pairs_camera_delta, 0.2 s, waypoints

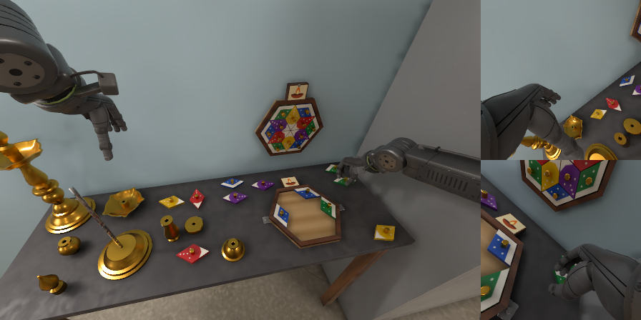R 357 65 660, 0 78 63, -18 -62 76, 22, tips 13 22 105, 20 57 106, 6 57 105, -8 34 55, -18 33 50. L -244 -40 376, 0 77 64, 23 62 -75, 81, tips 13 10 103, 18 -89 104, 3 -90 105, -11 -90 102, -24 -88 86. Base. Camera 555, 0 -76 -65

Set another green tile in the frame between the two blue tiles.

R: position x=+41 y=-28 z=+41 rotation rx=+1.2 ry=-5.2 rz=-4.6 grip=+1 thumb thumb_x=+0 thumb_y=+0 thumb_z=+0 index index_x=+0 index_y=+0 index_z=+0 middle middle_x=+0 middle_y=+0 middle_z=+0 ring ring_x=+0 ring_y=+0 ring_z=+0 little little_x=+0 little_y=+0 little_z=+0 | L: position x=+0 y=+0 z=+0 | base forward=+0 left=+0 turn_left=+0.0
